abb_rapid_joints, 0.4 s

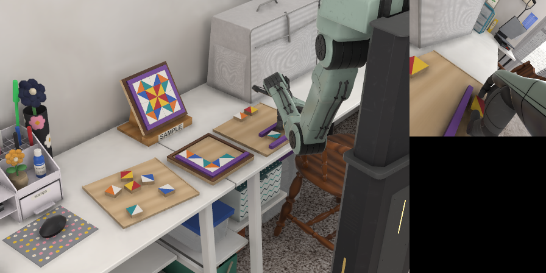R joints 27 18 81 -31 -78 58, 561 -348 16, 0 0 -100, 10 -99 0, 20, tips 22 29 129, 23 82 131, 8 52 90, -13 48 80. Torso joints 624. Base. Camera -896 1241 1283, 66 -54 -53, -63 -78 1
MoveAbsJ [26.9,17.9,80.5,-31.1,-78.2,58.1], vmax, fine, tool0;
g_MoveTo 19.5;
Set_thumb [22.3,28.6,129.4];
Set_index [22.7,82.2,130.8];
Set_middle [8.2,52.2,89.9];
Set_ring [-13.4,48.4,79.9];
Set_torso [623.8];
Set_base [0.0,0.0,0.0];

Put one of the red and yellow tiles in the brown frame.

MoveAbsJ [26.9,17.9,81.0,-31.0,-78.6,57.8], vmax, fine, tool0;
g_MoveTo 4.3;
Set_thumb [23.2,32.4,127.7];
Set_index [23.7,77.0,129.4];
Set_middle [8.2,52.3,84.4];
Set_ring [-13.4,48.4,74.7];
Set_base [-0.2,0.0,0.0];
